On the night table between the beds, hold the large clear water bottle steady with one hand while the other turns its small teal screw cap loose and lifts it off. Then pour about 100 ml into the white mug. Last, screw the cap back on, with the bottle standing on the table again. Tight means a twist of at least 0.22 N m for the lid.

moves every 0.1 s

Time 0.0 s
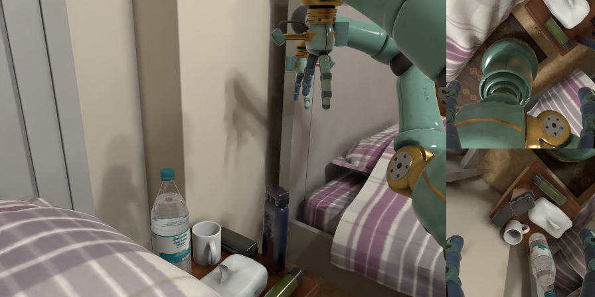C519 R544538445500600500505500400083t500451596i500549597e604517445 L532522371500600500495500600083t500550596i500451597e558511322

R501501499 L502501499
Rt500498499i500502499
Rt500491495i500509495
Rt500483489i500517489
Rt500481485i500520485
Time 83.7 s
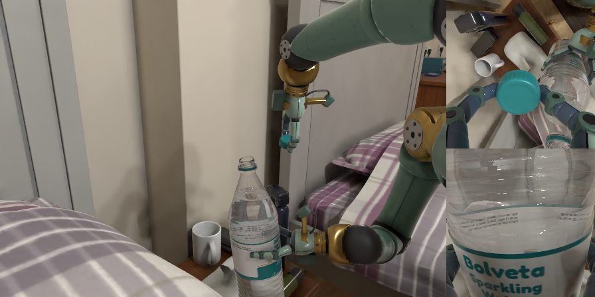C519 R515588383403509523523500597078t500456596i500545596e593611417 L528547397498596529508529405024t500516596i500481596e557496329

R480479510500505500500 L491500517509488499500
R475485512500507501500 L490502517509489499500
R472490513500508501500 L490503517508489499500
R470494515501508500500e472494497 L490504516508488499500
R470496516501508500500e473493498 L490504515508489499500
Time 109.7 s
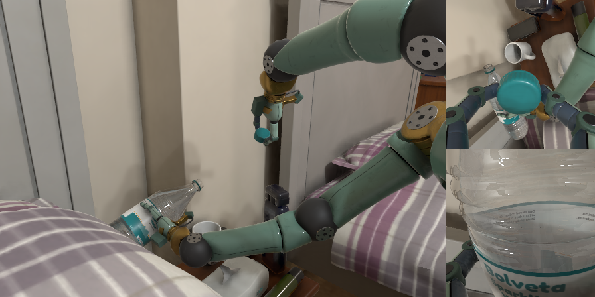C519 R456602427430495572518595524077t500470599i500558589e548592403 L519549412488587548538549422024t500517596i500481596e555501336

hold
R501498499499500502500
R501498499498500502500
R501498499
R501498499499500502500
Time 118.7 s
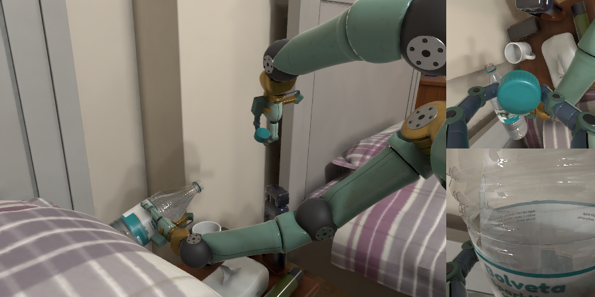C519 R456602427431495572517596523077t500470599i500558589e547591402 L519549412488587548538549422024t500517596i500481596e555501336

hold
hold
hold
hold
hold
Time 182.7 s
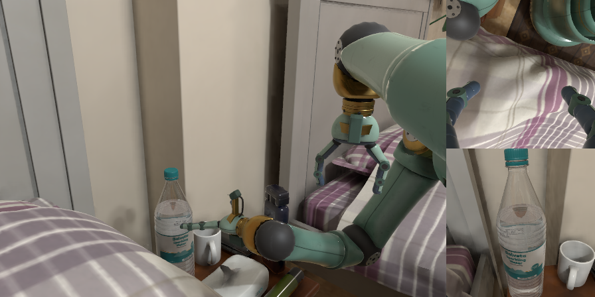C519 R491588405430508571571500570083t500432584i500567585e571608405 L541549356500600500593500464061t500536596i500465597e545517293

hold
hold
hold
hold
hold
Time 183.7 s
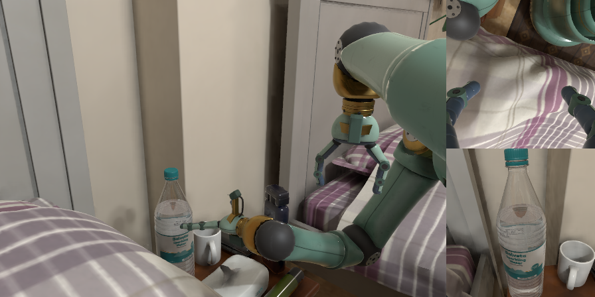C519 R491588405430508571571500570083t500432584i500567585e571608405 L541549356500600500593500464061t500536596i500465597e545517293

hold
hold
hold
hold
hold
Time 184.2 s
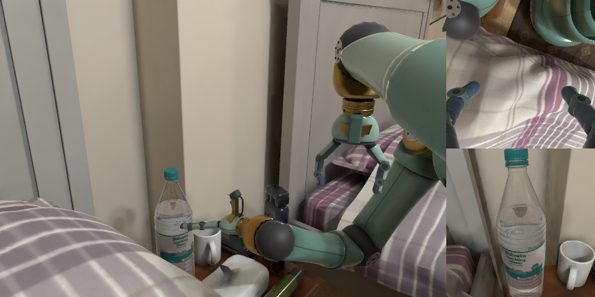C519 R491588405430508571571500570083t500432584i500567585e571608405 L541549356500600500593500464061t500536596i500465597e545517293

hold
hold
hold
hold
R498508503
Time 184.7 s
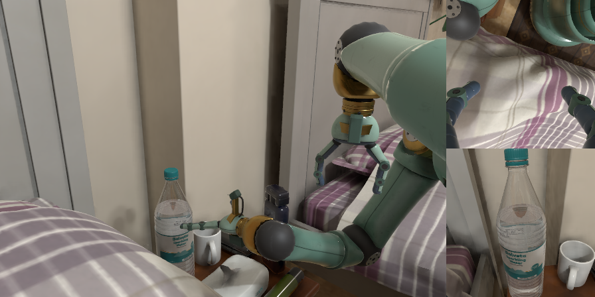C519 R491588405430508571571500570083t500432584i500567585e571608405 L541549356500600500593500464061t500536596i500465597e545517293

R494516507
R490523511
R487529514
R486531515
R485529516
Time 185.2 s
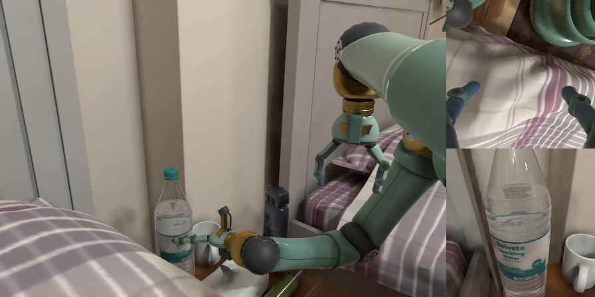C519 R485601411430508571571500570083t500432584i500567585e571608407 L541549356500600500593500464061t500536596i500465597e545517293

R483526516
R483523515
R487516511
R492510508
R496505504
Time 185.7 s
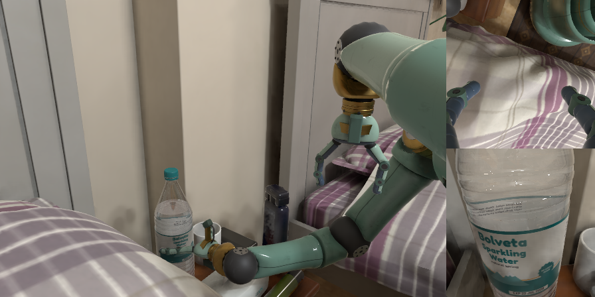C519 R477611419430508571571500570083t500432584i500567585e567606409 L541549356500600500593500464061t500536596i500465597e545517293

hold
hold
hold
R496501503t500503503i500496504
R490502507t500510507i500484510
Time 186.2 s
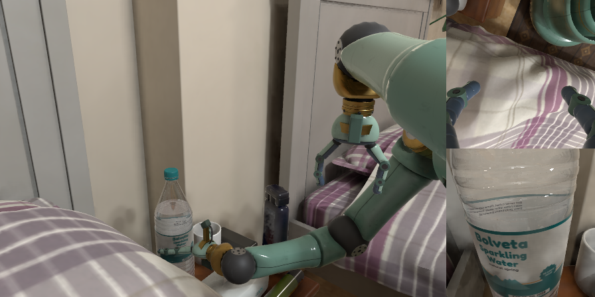C519 R476612420430508571571500570083t500433584i500567585e566605409 L541549356500600500593500464061t500536596i500465597e545517293

R488502509t500504503i500493505
R490502508t500517509i500472511
R495501505t500498499i500505496
Rt500496498
Ri500514492
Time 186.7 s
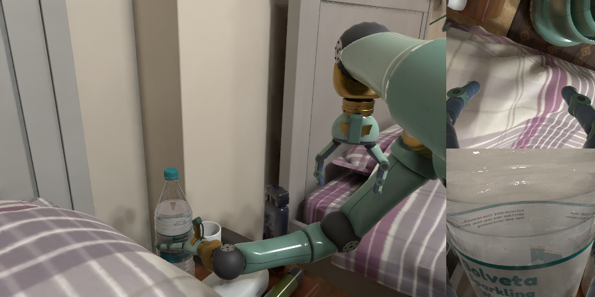C519 R471612423430508571571500570083t500440590i500556592e562603409 L541549356500600500593500464061t500536596i500465597e545517293

R500500499t500505503i500497502
Rt500504503i500496503
Rt500509505i500495503
Rt500506504i500495503
Rt500505503i500495503
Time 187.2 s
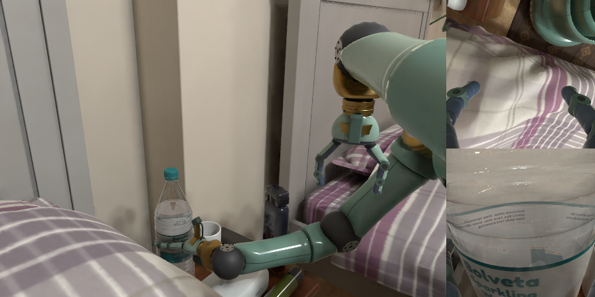C519 R471612423430508571571500570083t500446594i500556593e562603409 L541549356500600500593500464061t500536596i500465597e545517293

Rt500503502
Rt500503502i500495503
Rt500504501i500495502
Rt500504500i500495501
Rt500504500i500499500
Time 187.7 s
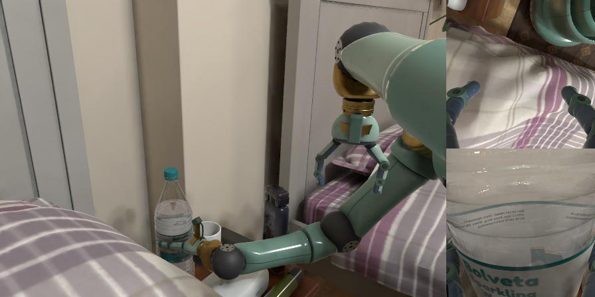C519 R471612423430509571571500570083t500452597i500550596e562603409 L541549356500600500593500464061t500536596i500465597e545517293

Rt500504500i500501500
Rt500504500
Rt500504500
Rt500508502i500487504
Rt500526502i500458503
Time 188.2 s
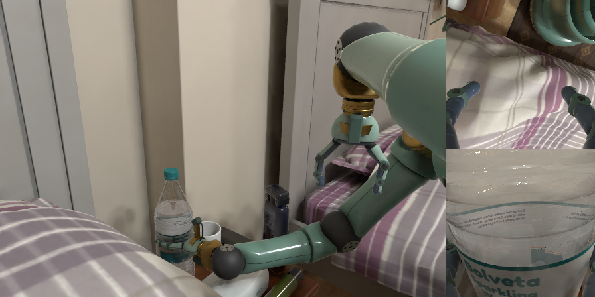C519 R471612423430508571571500570083t500457597i500551596e562603409 L541549356500600500593500464061t500536596i500465597e545517293

Rt500543494i500435488
Rt500548489i500432481
Rt500548488i500431480
Rt500548486
hold
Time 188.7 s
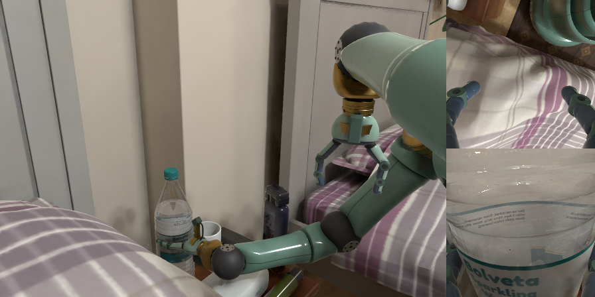C519 R471612423430508571571500570078t500458597i500547597e562603409 L541549356500600500593500464061t500536596i500465597e545517293

hold
hold
R501498500
R501496500
R500494500e497498504
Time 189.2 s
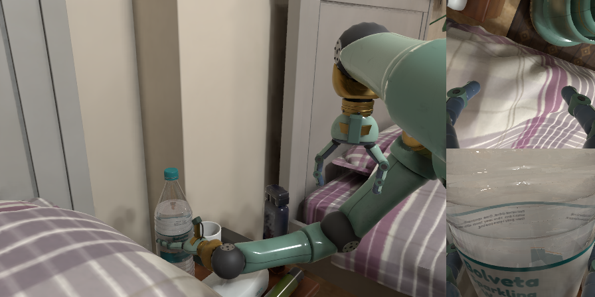C519 R471612423430509571571500570078t500458597i500547597e562603410 L541549356500600500593500464061t500536596i500465597e545517293

R500491500
R501489499
R501488498
R501488499
R500490499
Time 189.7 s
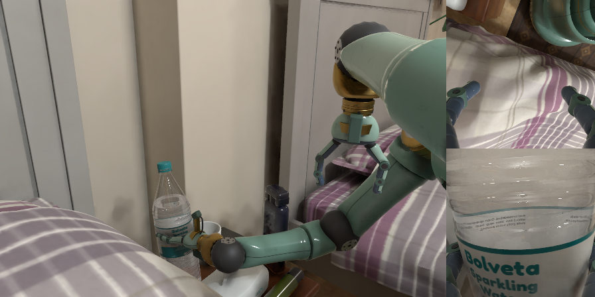C519 R471607423430509571571500570078t500459597i500548596e562603411 L541549356500600500593500464061t500536596i500465597e545517293

hold
R501497499
R501497499
hold
hold
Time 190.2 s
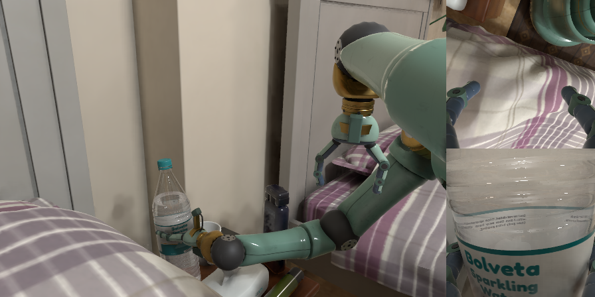C519 R471607423430509571571500570078t500459597i500548596e562603411 L541549356500600500593500464061t500536596i500465597e545517293

hold
hold
hold
hold
hold
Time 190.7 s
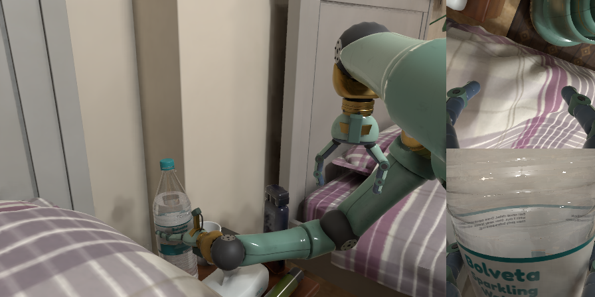C519 R471607423430509571571500570078t500459597i500548596e562603411 L541549356500600500593500464061t500536596i500465597e545517293

hold
hold
hold
hold
hold
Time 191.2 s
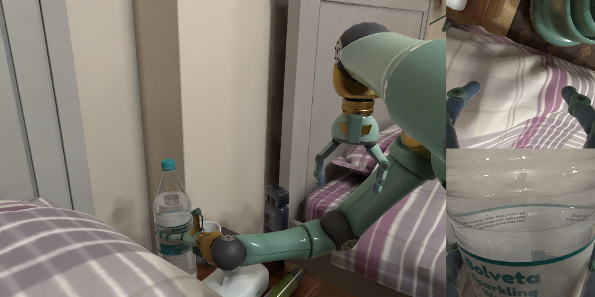C519 R471607423430509571571500570078t500459597i500548596e562603411 L541549356500600500593500464061t500536596i500465597e545517293

hold
hold
hold
hold
hold
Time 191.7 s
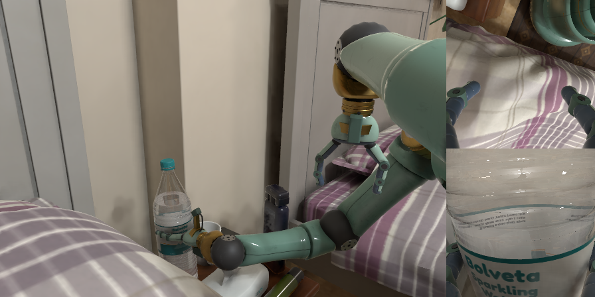C519 R471607423430509571571500570078t500459597i500548596e562603411 L541549356500600500593500464061t500536596i500465597e545517293

hold
hold
hold
hold
hold
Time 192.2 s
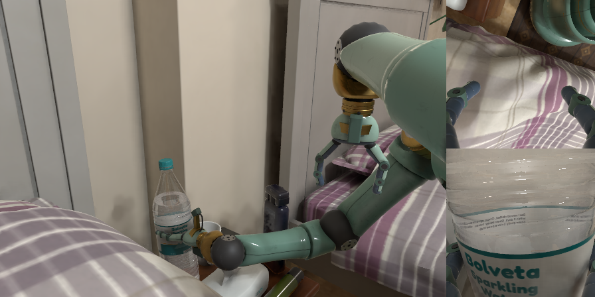C519 R471607423430509571571500570078t500459597i500548596e562603411 L541549356500600500593500464061t500536596i500465597e545517293

hold
hold
hold
hold
hold
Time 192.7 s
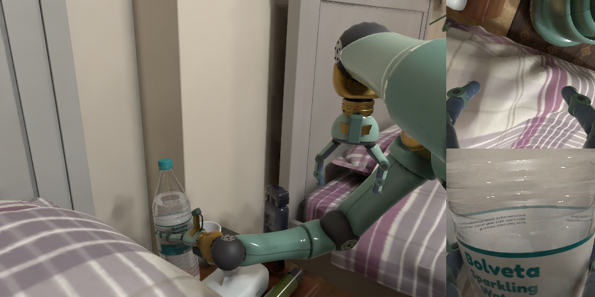C519 R471607423430509571571500570078t500459597i500548596e562603411 L541549356500600500593500464061t500536596i500465597e545517293

hold
hold
hold
hold
hold
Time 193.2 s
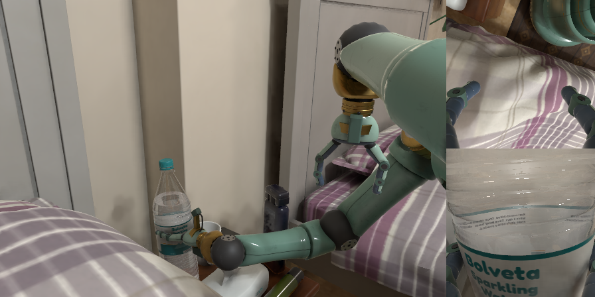C519 R471607423430509571571500570078t500459597i500548596e562603411 L541549356500600500593500464061t500536596i500465597e545517293

hold
hold
hold
hold
hold
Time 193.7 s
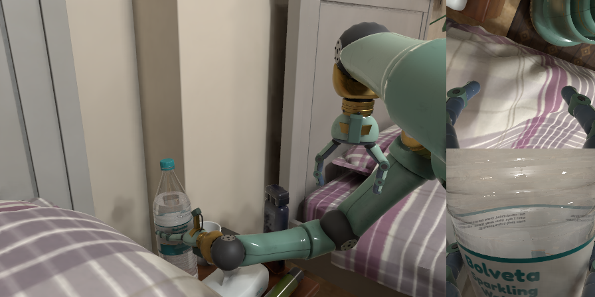C519 R471607423430509571571500570078t500459597i500548596e562603411 L541549356500600500593500464061t500536596i500465597e545517293

hold
hold
hold
hold
hold
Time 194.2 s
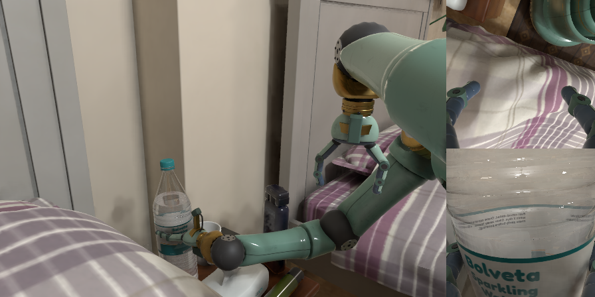C519 R471607423430509571571500570078t500459597i500548596e562603411 L541549356500600500593500464061t500536596i500465597e545517293

R501497499
R501493500
R500487500
R500480500
R500474501
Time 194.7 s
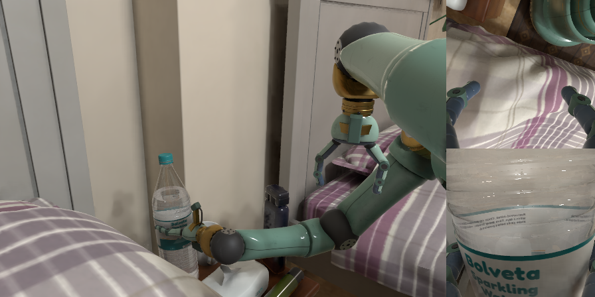C519 R471602423430509571571500570078t500459597i500548596e562603411 L541549356500600500593500464061t500536596i500465597e545517293

R500472501
R500471500
R500469499
R501468497e491492503
R506472488500497500500
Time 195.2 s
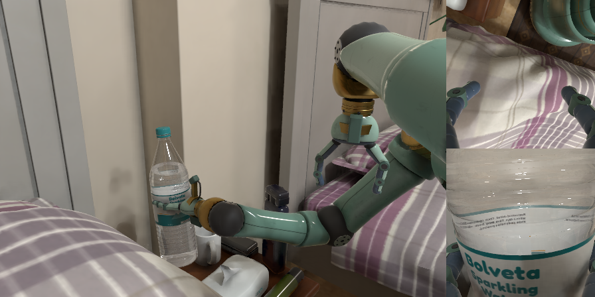C519 R471587424430509571571500570078t500459597i500548596e559600412 L541549356500600500593500464061t500536596i500465597e545517293

R510477479500494500500
R513484472501492500500
R515490468501492500500
R516494466500491500500
R517496466500491500500
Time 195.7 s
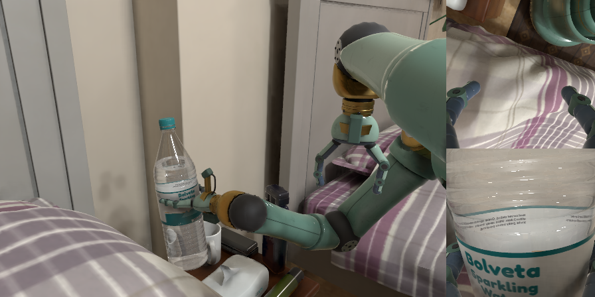C519 R477580408420509560560500580078t500459597i500548596e563603409 L541549356500600500593500464061t500536596i500465597e545517293

R520498467500491500500e509506496
R522498469500490501500
R525498472500489501500
R529498474500489500500
R532499478501490500500
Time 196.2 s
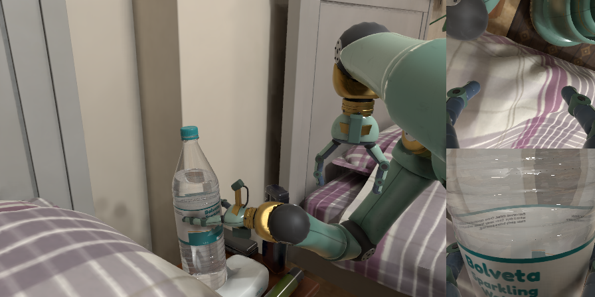C519 R490580392410509543543500590078t500459597i500548596e571608408 L541549356500600500593500464061t500536596i500465597e545517293

R534500481501490500500
R534501484500490500500
R533503485500490500500 L500501500
R530509487500491500500 L496502505500503500500
R525516489500493500500e521502513 L491504511500507500500t500498500i500502500
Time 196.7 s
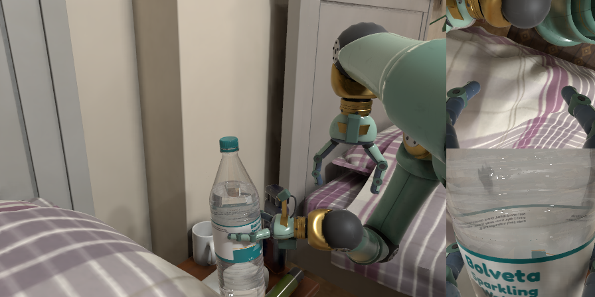C519 R508582383404509525526500597078t500459597i500548596e586612412 L540549357500600500593500463061t500536596i500465597e544517294

R516523493501496501500 L485506517500510500500t500493500i500510500
R507527496501498501500 L480507522500513500500t500499500i500501500
R502529498 L478508525500514500500t500490500i500513499
R501528500500500500500 L478508525500514501500t500501500i500497500
R501525500 L479508525500514501500
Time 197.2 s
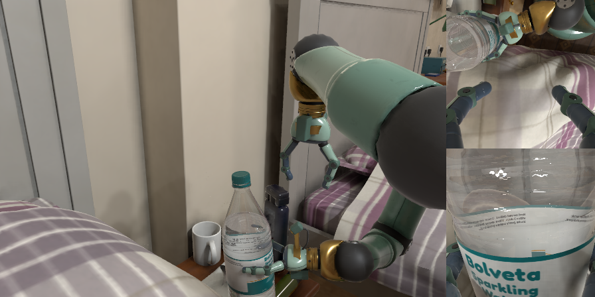C519 R512598381403509521521500598078t500459597i500548596e595612417 L529553369500600500581500442045t500529597i500473597e539521308

R501522499 L480507524500514500500t500504500i500494500
R501516499 L483506519501511500500
R502510500 L488504513501508501500
R501504499 L495502506
L500501502500501500500
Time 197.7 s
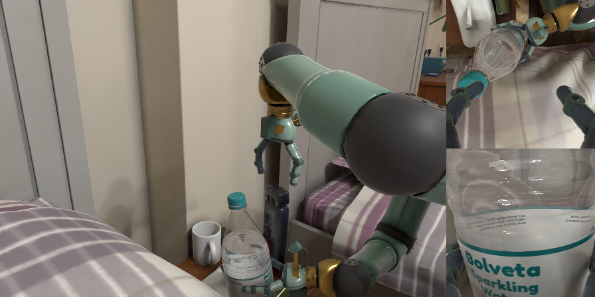C519 R512606381403509521521500598078t500459597i500548596e597612417 L521555379500600500569500428055t500533596i500468597e538524318

R501498499 L501501499
hold
R501498500
hold
hold
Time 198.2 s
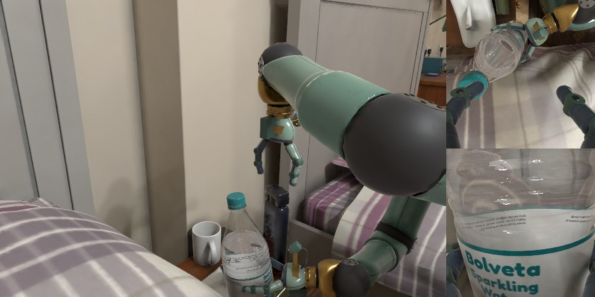C519 R512606381403509521521500598078t500459597i500548596e597611417 L521556379500600500569500428055t500533596i500467597e538524318

hold
hold
hold
hold
hold
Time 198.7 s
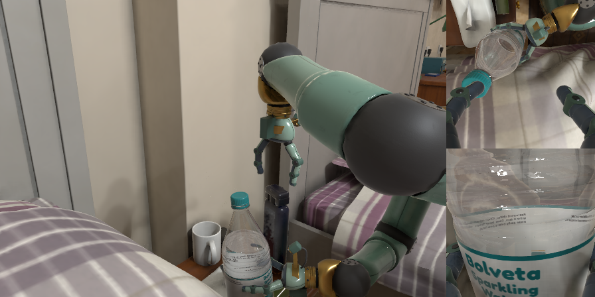C519 R512606381403509521521500598078t500459597i500548596e597611417 L521556379500600500569500428055t500533596i500467597e538524318

Ri500430479
hold
hold
hold
hold
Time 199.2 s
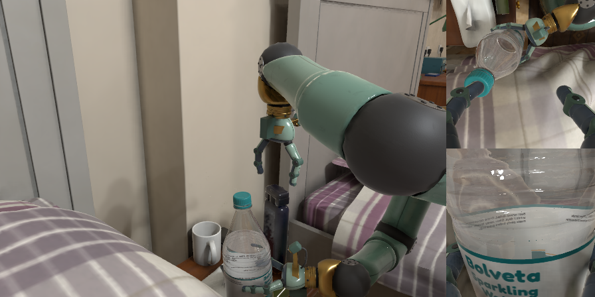C519 R512606381403509521521500598078t500459597i500548596e597611417 L521556379500600500569500428055t500533596i500467597e538524318

hold
hold
hold
hold
hold
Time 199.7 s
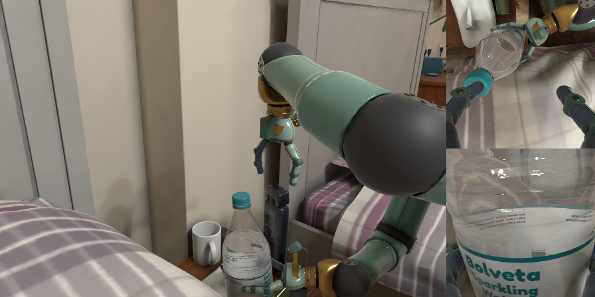C519 R512606381403509521521500598078t500459597i500548596e597611417 L521556379500600500569500428055t500533596i500467597e538524318

hold
hold
hold
hold
hold
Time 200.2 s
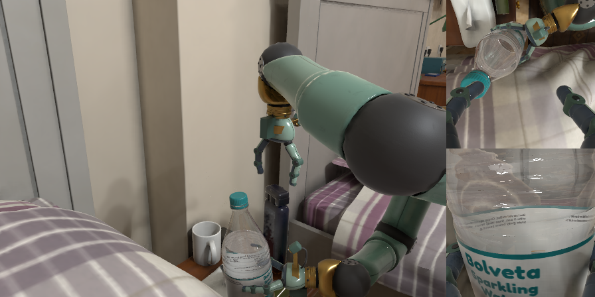C519 R512606381403509521521500598078t500459597i500548596e597611417 L521556379500600500569500428055t500533596i500467597e538524318

hold
hold
hold
hold
hold
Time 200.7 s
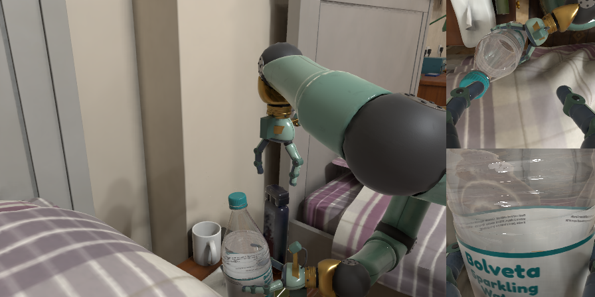C519 R512606381403509521521500598078t500459597i500548596e597611417 L521556379500600500569500428055t500533596i500467597e538524318

hold
hold
hold
hold
hold
